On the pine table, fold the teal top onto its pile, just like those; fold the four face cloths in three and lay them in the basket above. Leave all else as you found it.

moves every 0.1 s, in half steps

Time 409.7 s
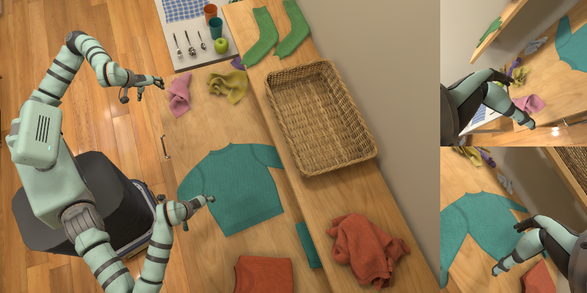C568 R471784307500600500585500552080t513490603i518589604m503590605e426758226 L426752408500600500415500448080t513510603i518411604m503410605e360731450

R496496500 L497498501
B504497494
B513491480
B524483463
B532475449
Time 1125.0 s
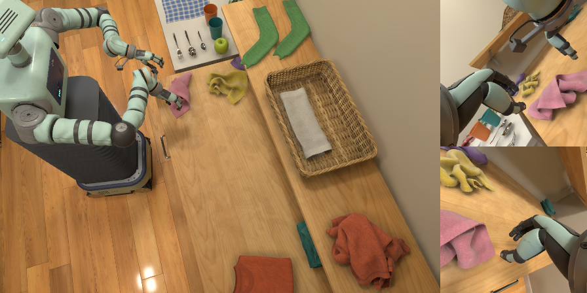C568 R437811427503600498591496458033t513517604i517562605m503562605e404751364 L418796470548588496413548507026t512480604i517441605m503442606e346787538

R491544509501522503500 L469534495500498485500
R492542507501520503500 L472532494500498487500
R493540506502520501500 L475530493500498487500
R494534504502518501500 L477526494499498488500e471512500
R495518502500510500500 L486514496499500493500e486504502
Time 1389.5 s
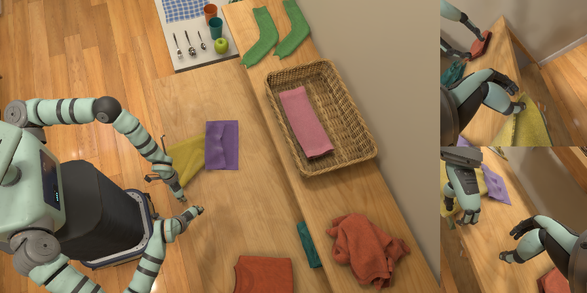C568 R462805301502600503575497566039t513513605i518565605m503565605e410765219 L444827328494599508441490580026t513480604i518441605m504441605e398726376

L499496502
hold
hold
hold
hold
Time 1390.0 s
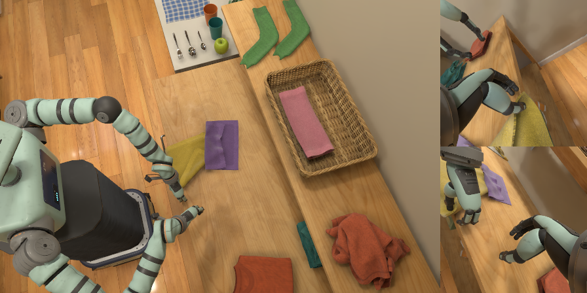C568 R462805301502600503575497566039t513513605i518565605m503565605e410765219 L444827328494599508441490580026t513480604i518441605m504441605e398726376

Rt500504500i500499500m500499500 L497480501497498497500t500501500i500499500m500499500
Rt500506500i500495500m500495500 L495464502494496495500
L493460506492496494500
Rt500502500i500499500m501500500 L492464507490494493500
R495496502501500498500t500508498i500496499m500499499 L491466516489494491500
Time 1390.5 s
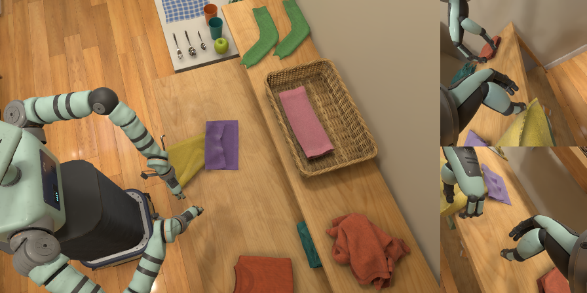C568 R462805301502600503575496566030t513519605i518562605m504562605e410765219 L443818329499600501438499578028t513481605i518440605m504441605e396719381

R491498500502500496500t500500499i500498500m500498500 L486468526485494489500
R487498500502500496500t500499500 L481468537483492485500
R484498501503500495500 L478472547483492485500
R483500503505500494500 L476476553483492485500e475508592
R481500502505500494500 L473482554482490483500e472520590
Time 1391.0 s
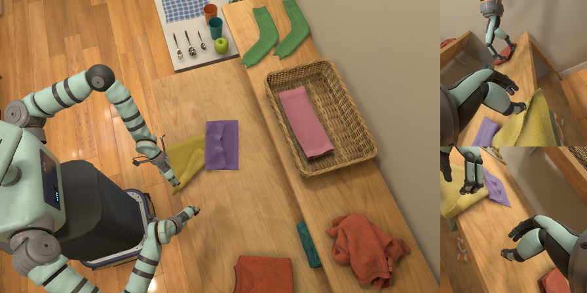C568 R459806302507600506575491566028t513519605i518559605m503560605e408766217 L439811340514598486433520572028t513481605i518440605m504441605e392717402

R479502502506500492500 L474488552480488482500e467532591
R479502503509500491500 L474492552480486482500e461542590
R472502507509500489500 L471494553482484481500
R469504510510502487500 L469496554483484479500
R468506512513502486500 L467498553483484479500
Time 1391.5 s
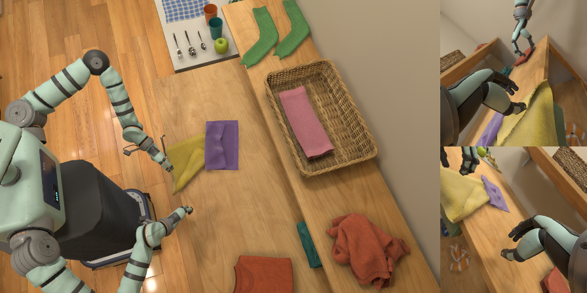C568 R453807304517597515574477563028t513519605i518559605m503560605e401771213 L432810354535590473430544556028t513481605i518440605m504441605e380728425

R469506514513502486500 L469498554484482482500e447546562
R469508514511502485500 L469500549488482483500e451538550
R470510513513502486500 L468504547491484485500e452536542
R470510513513502486500 L468508547492484488500e455534535
R469512514512502483500 L467512544492484488500e458534529
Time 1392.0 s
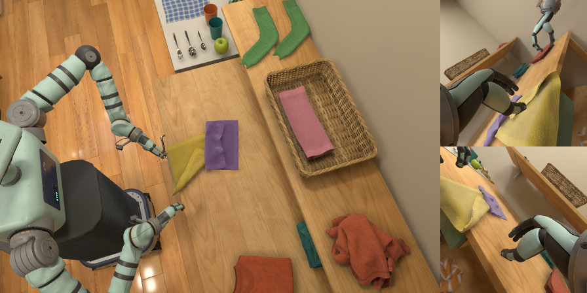C568 R445810308531592526571460558028t513519605i518559605m503560605e391783213 L424811368552581471429559539028t513481605i518440605m504441605e366738439

R468514516512502483500 L467516542494486489500
R470512517514502484500 L468518540496486489500
R470514517514504484500 L469520539495486491500
R472514518512504483500 L471518535495488491500
R471516520511502485500 L472518531496488489500e473528510
